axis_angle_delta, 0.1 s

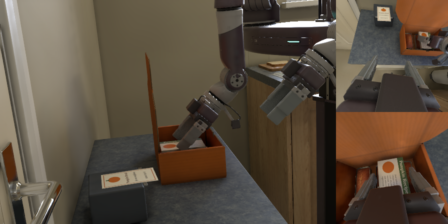R 456 -44 60, 66 -26 -71, -35 -94 1, 92. L 366 236 173, 63 -34 -70, -47 -88 0, 78. Base. Camera 932 936 398, -40 -89 -23, -90 43 -9

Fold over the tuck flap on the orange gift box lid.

right position: 0.0 0.0 0.1
left position: 0.0 0.0 0.0
base: 0.0 0.0 0.0
